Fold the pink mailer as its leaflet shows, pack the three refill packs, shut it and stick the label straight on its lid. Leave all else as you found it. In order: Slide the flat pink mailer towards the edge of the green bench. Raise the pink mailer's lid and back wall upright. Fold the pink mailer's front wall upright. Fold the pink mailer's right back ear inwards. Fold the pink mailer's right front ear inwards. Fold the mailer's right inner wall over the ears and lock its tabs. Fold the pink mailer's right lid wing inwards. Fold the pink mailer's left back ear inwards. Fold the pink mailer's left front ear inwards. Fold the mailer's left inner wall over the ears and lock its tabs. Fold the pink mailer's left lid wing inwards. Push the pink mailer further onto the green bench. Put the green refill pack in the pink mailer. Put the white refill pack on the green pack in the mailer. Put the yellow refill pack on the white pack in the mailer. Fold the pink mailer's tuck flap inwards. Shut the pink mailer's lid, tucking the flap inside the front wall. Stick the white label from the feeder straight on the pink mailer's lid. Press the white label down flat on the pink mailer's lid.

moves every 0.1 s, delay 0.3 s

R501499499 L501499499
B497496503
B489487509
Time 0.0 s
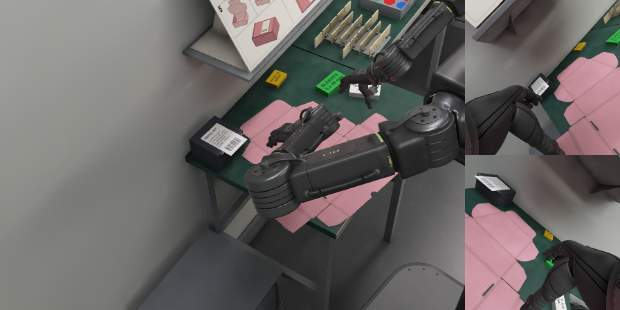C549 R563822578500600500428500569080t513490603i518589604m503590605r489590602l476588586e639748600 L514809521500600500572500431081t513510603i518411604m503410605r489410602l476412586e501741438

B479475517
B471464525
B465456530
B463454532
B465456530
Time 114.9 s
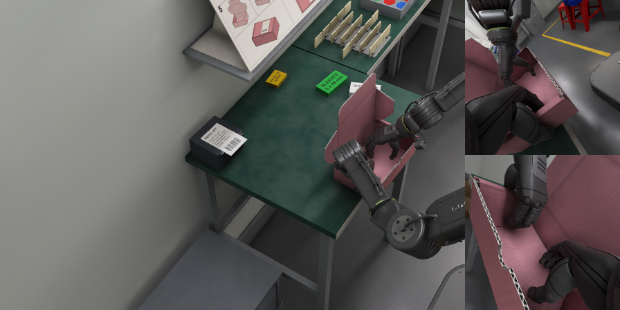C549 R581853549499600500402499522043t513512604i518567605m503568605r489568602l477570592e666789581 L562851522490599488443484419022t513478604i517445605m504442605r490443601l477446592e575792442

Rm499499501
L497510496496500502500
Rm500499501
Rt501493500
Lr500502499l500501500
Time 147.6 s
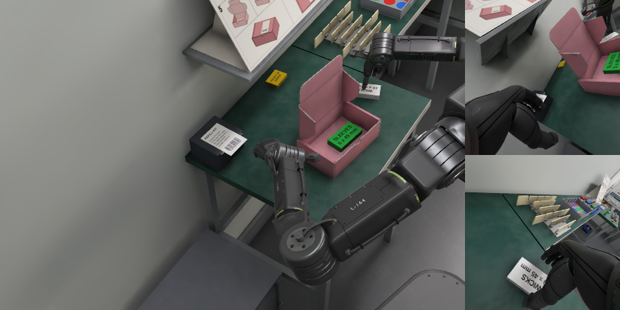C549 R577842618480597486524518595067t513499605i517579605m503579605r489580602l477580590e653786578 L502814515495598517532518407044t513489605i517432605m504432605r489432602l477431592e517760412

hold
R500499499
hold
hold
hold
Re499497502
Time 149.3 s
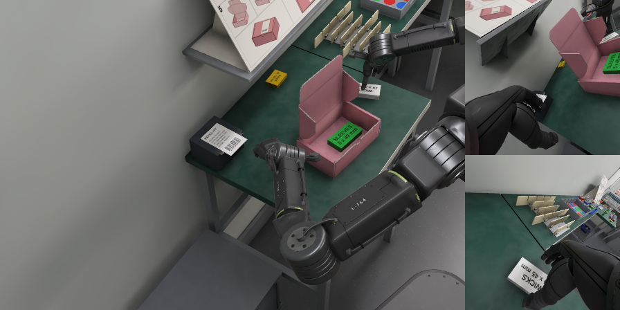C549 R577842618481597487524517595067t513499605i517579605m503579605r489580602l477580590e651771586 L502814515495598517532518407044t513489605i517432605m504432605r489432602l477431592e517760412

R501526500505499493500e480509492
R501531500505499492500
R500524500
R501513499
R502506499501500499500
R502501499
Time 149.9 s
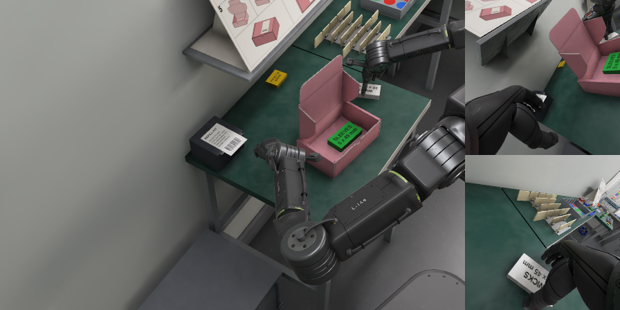C549 R577848618486598490524513596067t513499605i517579605m503579605r489580602l477580590e646773584 L502814515494598517532518407044t513489605i517432605m504432605r489432602l477431592e517760412

hold
hold
hold
Re502508496
Re505517491
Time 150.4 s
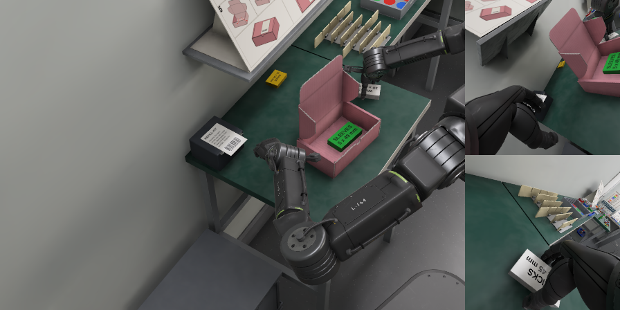C549 R577853618489599492525510596067t513499605i517579605m503579605r489580602l477580590e644775583 L502814515494598517532518407044t513489605i517432605m504432605r489432602l477431592e517760412

Re506523487
Re505525485
R501500500e503524484
Re502521485
hold
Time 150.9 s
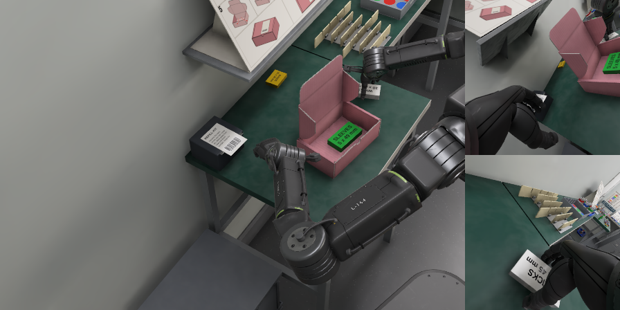C549 R577852618489599492525510596067t513499605i517579605m503579605r489580602l477580590e645779580 L502814515495598517532518407044t513489605i517432605m504432605r489432602l477431592e517760412

hold
hold
hold
Rt500502500i500496500m500497500r500496500l500498501
Rt500508500i500490500m500492500r500491500l500492502
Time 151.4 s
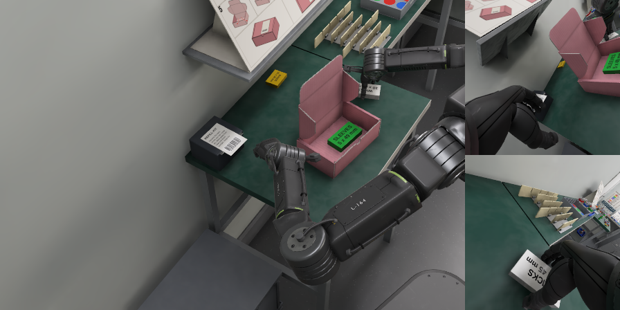C549 R577853618489599492525510596067t513499605i517579605m503579605r489580602l477580590e647787576 L502814515495598517532518407044t513489605i517432605m504432605r489432602l477431592e517760412

Rt499512500i500487500m500488500r500487500l500489502
Rt499511500i500487500m500488500r500487500l500489501
Rt500510500i500495500m500493500r500495500l500496500
Rt500498500i500501500m500498500r501500500l500497500
Rt500505500i500498500r501500500l500496500
Rt500512499i500494500m500498499r500499500
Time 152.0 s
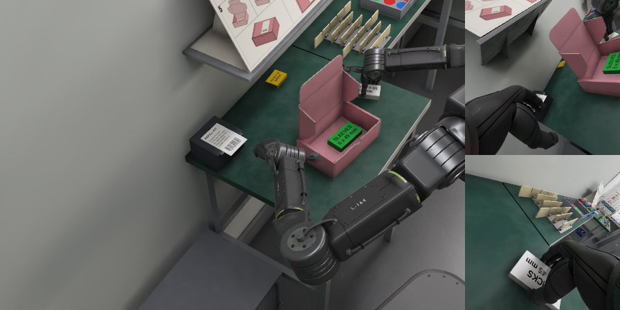C549 R577853618489599492525510596046t512509605i517567605m503568606r489567602l477569592e647787576 L502814515495598517532518407044t513489605i517432605m504432605r489432602l477431592e517760412

Rt501518498i500491499m500496499r500498500
Rl500500499
Rt500518497i500490498m500494499r500498500
Rl500499500
Rl500498500
Ri500490499r500497500
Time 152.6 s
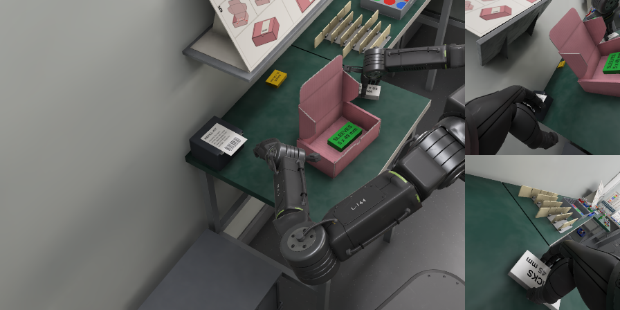C549 R577853618489599492525510596043t513510605i518566605m503566605r490566602l477564591e647787576 L502814515495598517532518407044t513489605i517432605m504432605r489432602l477431592e517760412

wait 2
R502499500
R502493500499500501500
R502484500499499502500
R503471500498495506500
R504462499497489510500
R508465495499478511500t498517498l500498500
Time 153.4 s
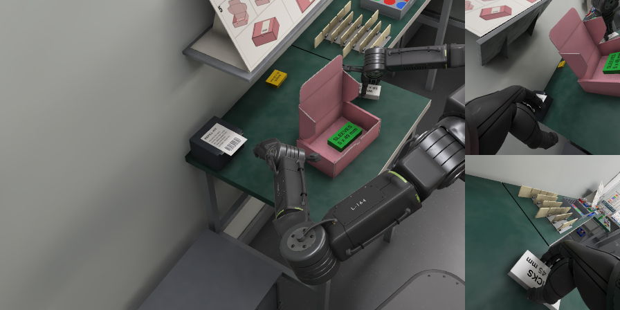C549 R577852618489599492525511596043t513510605i518565605m503566605r490565602l477563591e647786576 L502814515495598517532518407044t513489605i517432605m504432605r489432602l477431592e517760412

R512474490502468509500
R518485484505461507500
R522491480506460506500
R518495484504471505500
hold
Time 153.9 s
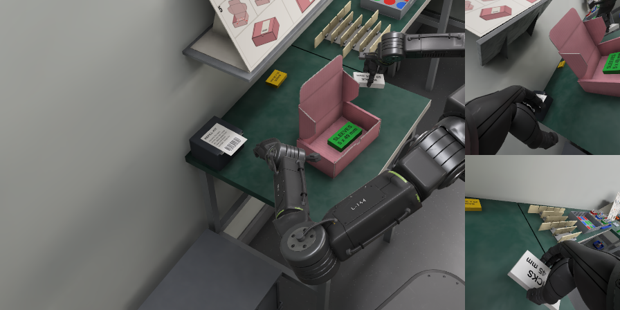C549 R579839616480597487496512599043t512510605i518565605m503565605r490565602l477563591e661783580 L502814515495598517532518407044t513489605i517432605m504432605r489432602l477431592e517760412

R504500496
R501500499
hold
R502498496501497500500
R508490476509484503500e520493499
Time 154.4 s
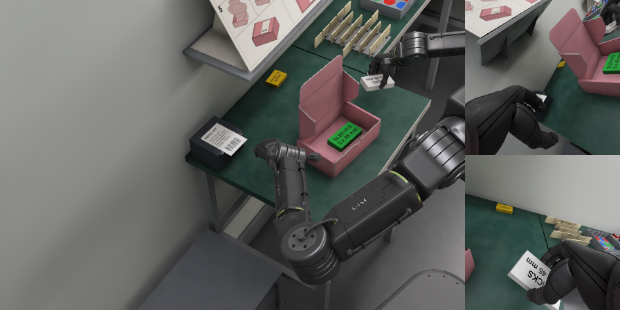C549 R585837611480597485466507594043t512509605i518565605m503565605r490565602l477563591e675780581 L502814515495598517532518407044t513489605i517432605m504432605r489432602l477431592e517760412

R513483452519470505500t500518497e537489496
R510479433525465505500
R503482425526469504500
R489487423524481502500
R475491423521492500500
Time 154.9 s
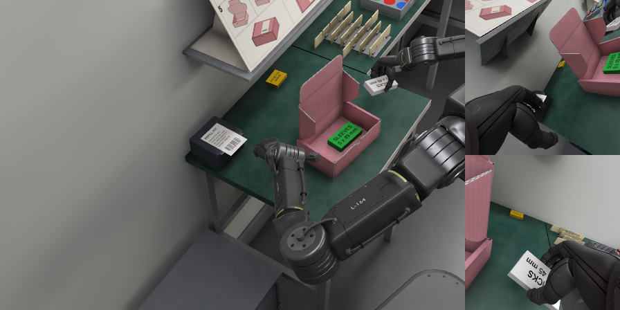C549 R586835606479597491452498588043t512509605i518565605m503565605r490565602l477563591e681778581 L502814515495598517532518407044t513489605i517432605m504432605r489432602l477431592e517760412

R458494428514500499500e445546480
R445497438506502497500
R439504463497501493500
R441514489489500488500
R452531508478499483500
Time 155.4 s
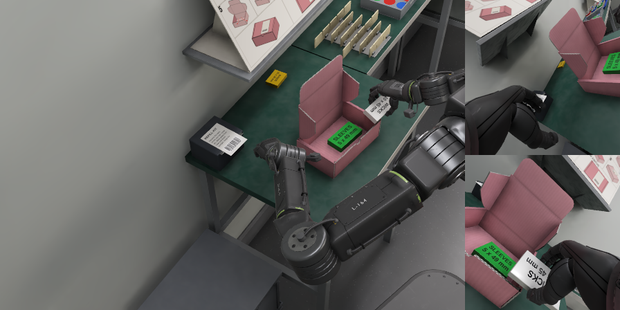C549 R578829572477595519431470566043t512510604i518565605m503565605r490565602l477563591e680788574 L502814515494598517532518407044t513489605i517432605m504432605r489432602l477431592e517760412

R465543515469499481500
R481541512474500486500
R492530506484500494500
R500516502
R502507500
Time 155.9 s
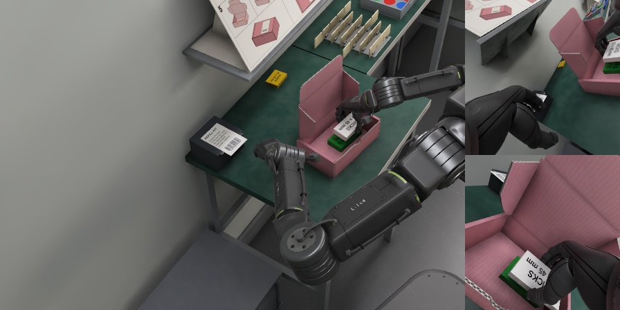C549 R558839568496600500428497569043t512510604i518565605m503565605r490565602l477562591e651794570 L502814515495598517532518407044t513489605i517432605m504432605r489432602l477431592e517760412

hold
hold
hold
hold
hold
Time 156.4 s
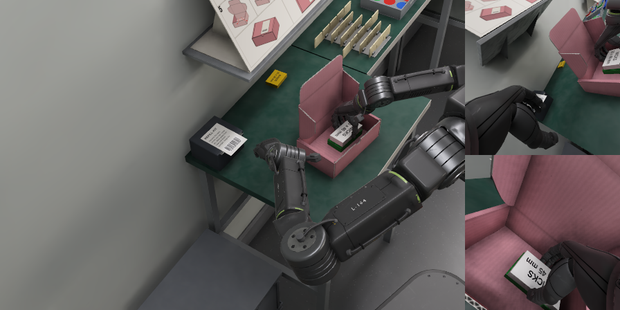C549 R556846569501599486428511569043t512510604i518565605m503565605r490565602l477562591e648795569 L502814515494598517532518407044t513489605i517432605m504432605r489432602l477431592e517760412

R502500501
hold
hold
R502500500500500500500
hold
hold
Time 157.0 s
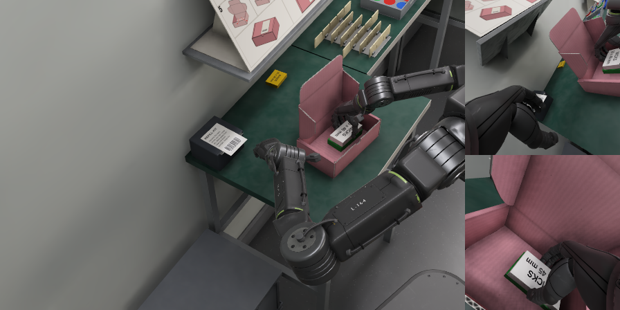C549 R556847569501599486428510569043t512510604i518565605m503565605r490565602l477562591e648795569 L502814515495598517532518407044t513489605i517432605m504432605r489432602l477431592e517760412

Rt500509499i499495499m500497499r500498500
Rt501500500i500499500m500499500r500499500l500499500
Rt500499500i500501500m500501500r500501500l500501500
Rt500499500i500502500m500502500r500502500l500502500
Rt499499500i500503500m500503500r500503500l500503500
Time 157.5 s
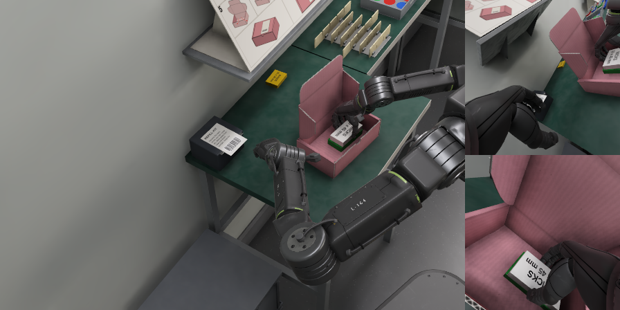C549 R556847569501599486428510569044t512509604i517565605m503565605r490565602l477562591e648795569 L502814515495598517532518407044t513489605i517432605m504432605r489432602l477431592e517760412

Rt500498500i500503500m500503500r500504500l500504500
Rt500494500i500509500m500509500r500509500l500511500
Rt500496500l500512500
Rt500498500i500505500m500505500
hold
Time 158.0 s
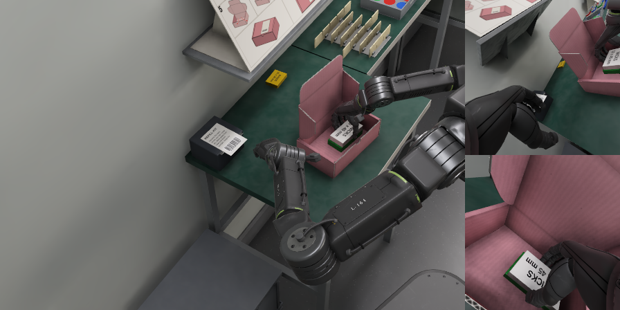C549 R556847569501599486428511569050t513506604i517569605m503569606r489569602l477567591e648795569 L502814515495598517532518407044t513489605i517432605m504432605r489432602l477431592e517760412

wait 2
R501496500e498497503
R501491500e498495505
R506477497504500504500
R513459491510500510500
R527453486515500516500
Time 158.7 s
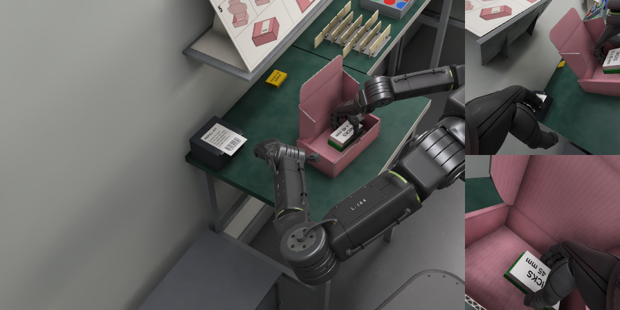C549 R556846569501599486428511569060t512503604i517576606m503576606r489576602l477577591e648794569 L502814515495598517532518407044t513489605i517432605m504432605r489432602l477431592e517760412

R543459485516500517500
R556475498514500514500e565494506
R563487520509500510500e572481510
R560496544505498504500e569468515
R550500562502496499500e557460518
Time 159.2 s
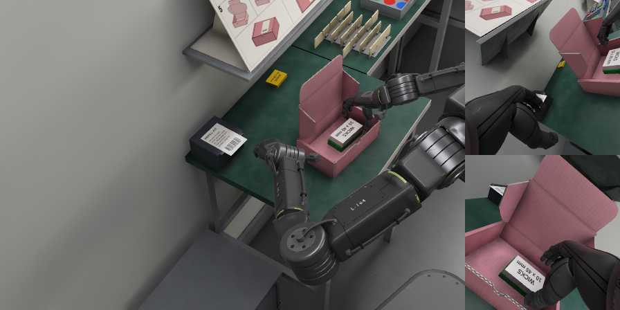C549 R563832566487599500428490569060t513503604i517575606m503576606r489576602l477577591e659794571 L502814515495598517532518407044t513489605i517432605m504432605r489432602l477431592e517760412

R533502570501495495500e535461519
R515502572499494493500e511466519
R496502571497494492500e488475519
R480502572496494491500e467481520
R467502569497494492500e450487519
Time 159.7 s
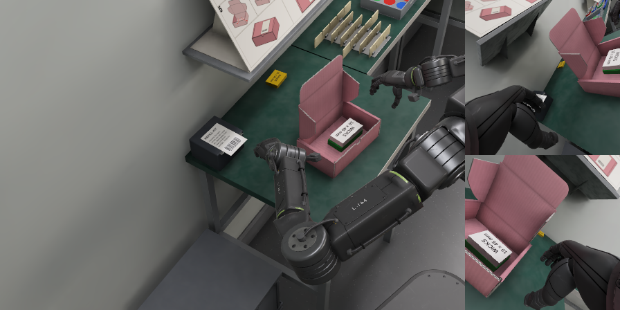C549 R585830587482598508426481564060t513503604i517575606m503576606r489576602l477577591e685782577 L503814515495598517532518407044t513489605i517432605m504432605r489432602l477431592e517760412

R456502563498494494500e438491515
R448502555500494495500e429493509
R443501549501494497500
R451500538502495498500
R469499521
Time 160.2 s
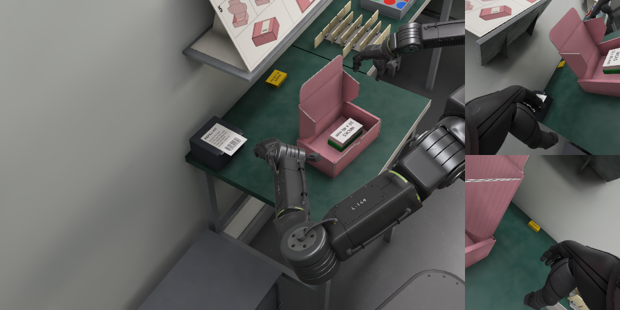C549 R577832614492600502419493558060t513503604i517575606m503576606r489576602l477577591e672774585 L502814515494598517532518407044t513489605i517432605m504432605r489432602l477431592e517760412

hold
R498499500
hold
hold
R502501500
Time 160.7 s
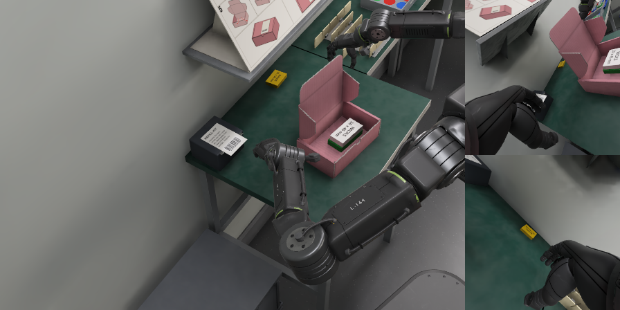C549 R559832628495600502415495553060t513503604i517575606m503576606r489576602l477577591e648772585 L502814515495598517532518407044t513489605i517432605m504432605r489432602l477431592e517760412

B500500501
R505500500 B501499503
R507499500500501500500 B501498505
R509499500 B502497507
R511499500500502500500 B502497508
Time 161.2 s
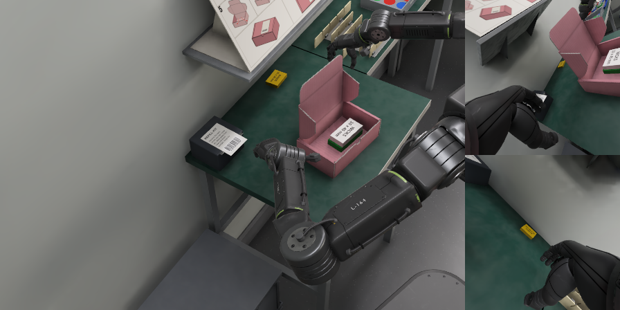C549 R559832628495600503415495553060t513503604i517575606m503576606r489576602l477577591e648772585 L502814515495598517532518407044t513489605i517432605m504432605r489432602l477431592e517760412

R512499500500502500500 B502497509
R514500501500503500500 B502497511
R516499501500503500500 B503496513
R518499501500503500500 B504495514
R520500502500504500500 B504494515
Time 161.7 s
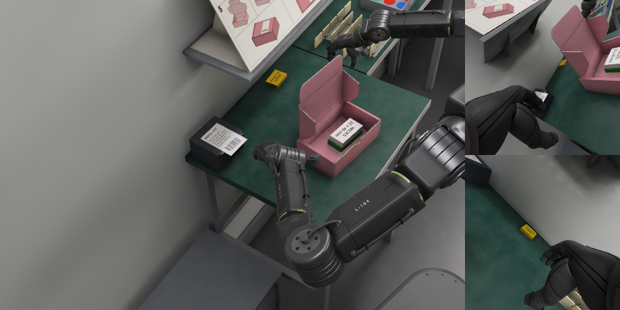C549 R559832628496600503415495553060t513503604i517575606m503576606r489576602l477577591e649772588 L502814513494598517535518408044t513489605i517432605m504432605r489432602l477431592e519760411

R522500502499504500500 B504494516
R523500502500504500500 B504494518
R525499502500505500500 B505494519
R526499502500505500500 B505493521
R527499502500505500500 B505492521
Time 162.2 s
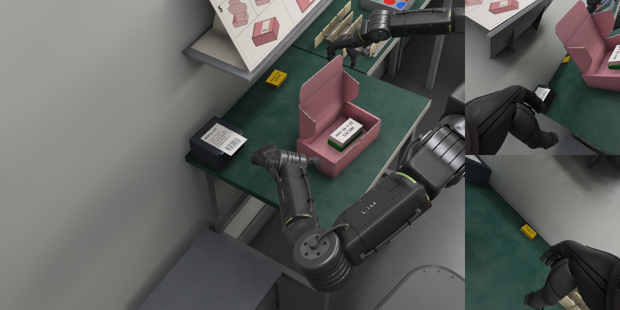C549 R559832629495600503415495553060t513503604i517575606m503576606r489576602l477577591e651772592 L500814509493598516540518410044t513489605i517432605m504432605r489432602l477431592e523760408

R528500502499505500500 B505492522
R530500503500506500500e524495503 B506492523
R531499503500506500500 B506492524
R531500503500506500500 B506492525
R532500502499506500500 B506492525
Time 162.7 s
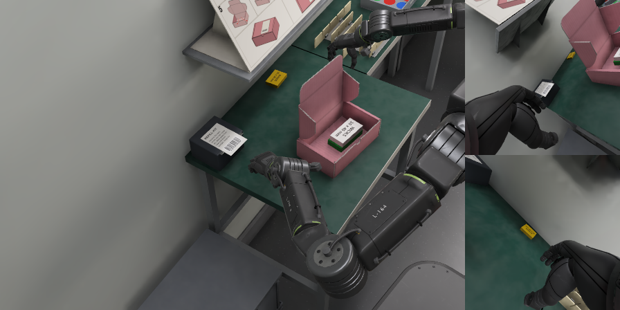C549 R560832629495600503415495553060t513503604i517575606m503576606r489576602l477577591e653772599 L499814503492598516546518413044t513489605i517432605m504432605r489432602l477431592e529760405

R532499502499506500500 B506491525
R533500502500506500500 B506491525
R533500503500506500500 B506491526
R533500503500507500500 B507491527
R533499502500507499500 B507491527
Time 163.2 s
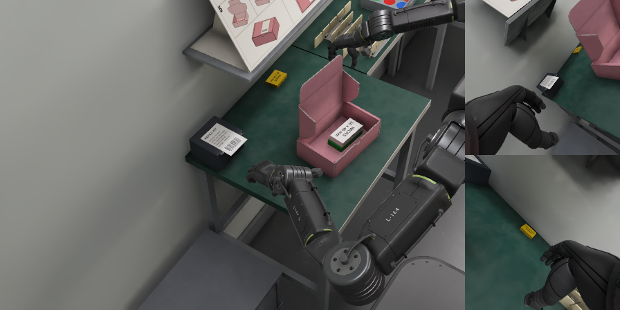C549 R560832629495600503415494553060t513503604i517575606m503576606r489576602l477577591e655770607 L498814496491598515554518418044t513489605i517432605m504432605r489432602l477431592e536760401

R533499502500507499500 B506491526
R533500502500506499500 B506491526
R533499502499506500500 B506491526
R532500502499506500500 B506492525
R531500502499506500500 B506492524
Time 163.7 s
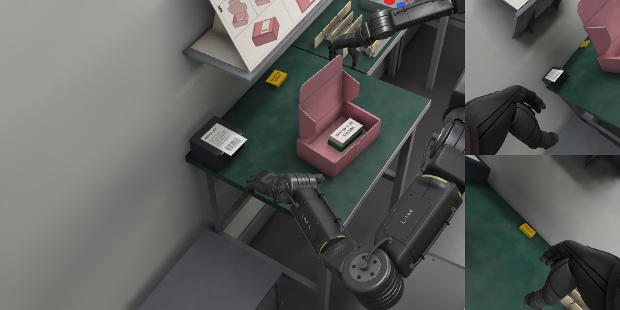C549 R561832629496600503416495554060t513503604i517575606m503576606r489576602l477577591e655767615 L497814489489598514561518423044t513489605i517432605m504432605r489432602l477431592e545760398

R530499502500506500500 B506492524
R530499502500506500500 B506492524
R529500503500506500500 B506492523
R528500502500505500500 B505492522
R527500502500505500500 B505493521
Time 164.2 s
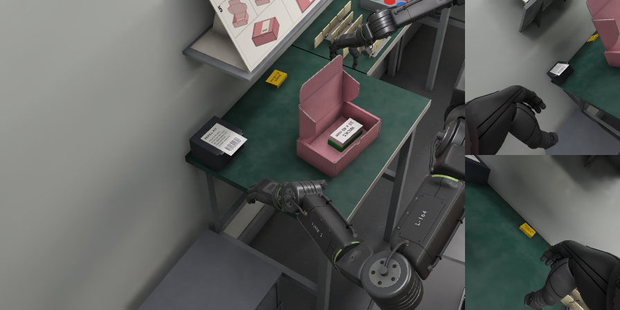C549 R561832629495600503416495554060t513503604i517575606m503576606r489576602l477577591e654763622 L497814482488598513568518429044t513489605i517432605m504432605r489432602l477431592e553760395

R526499502500505500500 B505493520
R524499501500505499500 B505493519
R523500501500504499500 B504494517
R521500502500504500500 B504495516
R520500501500504500500 B503495515
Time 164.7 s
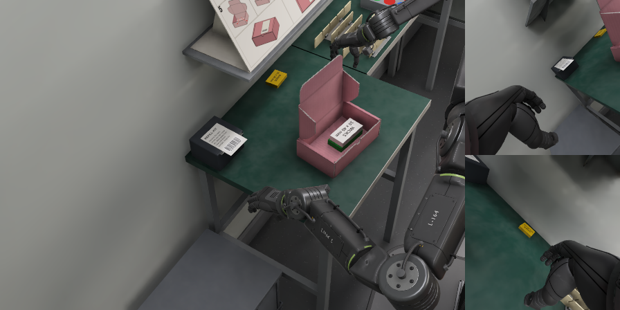C549 R562832630495600503416494554060t513503604i517575606m503576606r489576602l477577591e651757629 L498814476487598512573518434044t513489605i517432605m504432605r489432602l477431592e560760394

R518499501 B503495514
R516499501500503500500 B503496512
R514499501500503500500 B503496510
R512500500 B502497509
R511500500500502500500 B502497507
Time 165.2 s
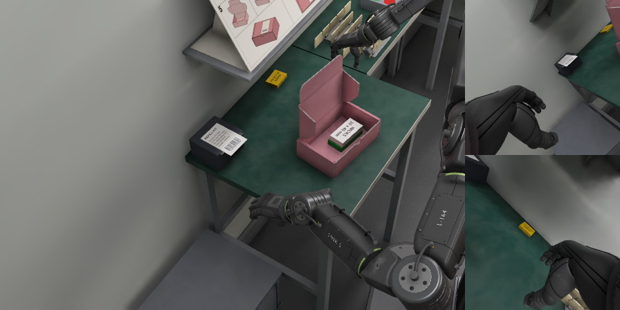C549 R562832630495600503416494554060t513503604i517575606m503576606r489576602l477577591e648753633 L499814472486598511577518438044t513489605i517432605m504432605r489432602l477431592e565760393

R509500500 B501498506
R506499500500501500500 B501499504
R504499500
hold
hold
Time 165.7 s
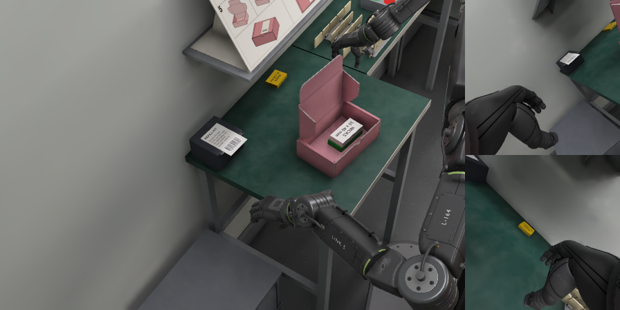C549 R563832630495600503416494554060t513503604i517575606m503576606r489576602l477577591e646750635 L499814470486598511578518440044t513489605i517432605m504432605r489432602l477431592e568760393

hold
R476504511
R450508522500499500500
R429513527
R423514523500499500500
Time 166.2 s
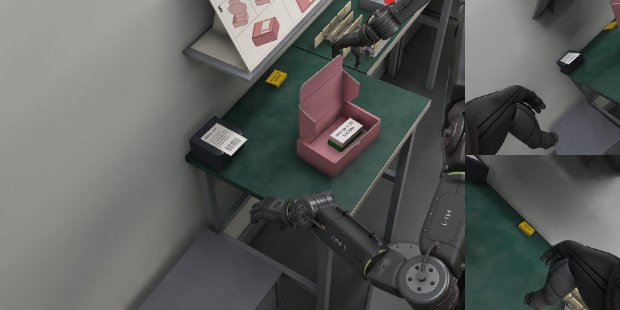C549 R563832630495600503416495555060t513503604i517575606m503576606r489576602l477577591e646749635 L499814470486598511578518440044t513489605i517432605m504432605r489432602l477431592e568760393

R423516514
R423517506e433536480
R422519497
R425519491
R446514490
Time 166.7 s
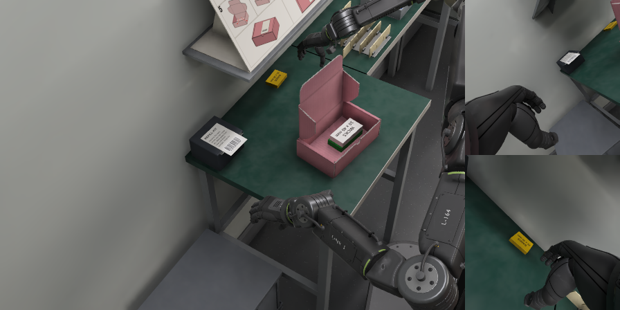C549 R537838639496600502416496554060t513503604i517575606m503576606r489576602l477577591e628766632 L499814470486598511578517440044t513489605i517432605m504432605r489432602l477431592e568760393

R472507493
hold
hold
hold
R498509502
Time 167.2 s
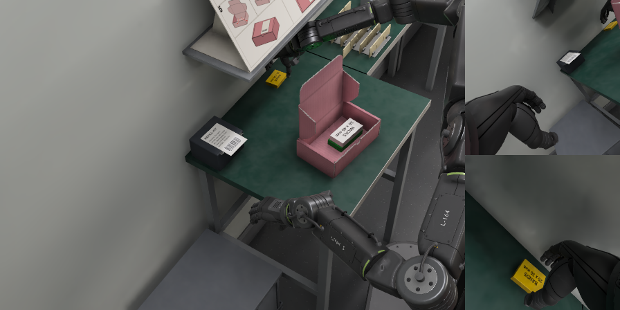C549 R510845636496600502416496553060t513503604i517575606m503576606r489576602l477577591e603776622 L499814470486598511578517440044t513489605i517432605m504432605r489432602l477431592e568760393

R496519503
R496524503
R499522501
R501513500
R502506500
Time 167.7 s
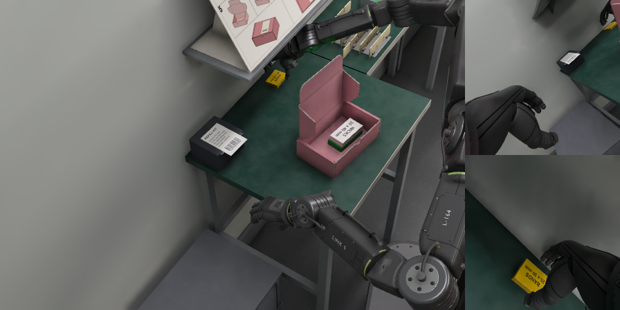C549 R509849637496600503416495553060t513503604i517575606m503576606r489576602l477577591e601777620 L499814470486598511578518440044t513489605i517432605m504432605r489432602l477431592e568760393

R501501500
hold
hold
hold
hold
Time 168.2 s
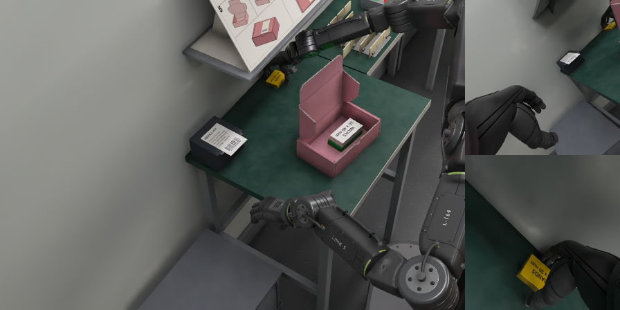C549 R509854638496600503416495554060t513503604i517575606m503576606r489576602l477577591e599780617 L499814470486598511578518440044t513489605i517432605m504432605r489432602l477431592e568760393

R501499499
R501498499
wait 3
Rt500503500i500498500m500497500r500498500l500498501
Rt500509500i500493500m500492500r500492500l500493501
Rt500512500i500489500m500488500r500489500l500488501
Rt500512500i500489500m500488500r500488500l500489500
Rt500502500i500499500m500499500r500494500l500495499
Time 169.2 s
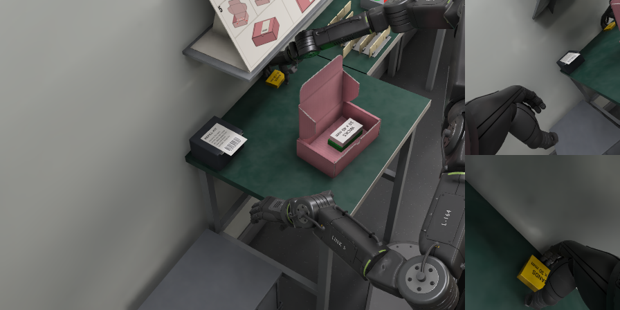C549 R508853637496600503416495554059t513503604i517575606m503575606r489576602l477577591e599780617 L499814470486598511578518440044t513489605i517432605m504432605r489432602l477431592e568760393

Rt500507499i500499499m500500499r500499500
Rt500515498i500496499m501499499r500498499
Rt500517497i500494499m501496499
Rt500517497i500491499m500493499
Ri500490499l500497500
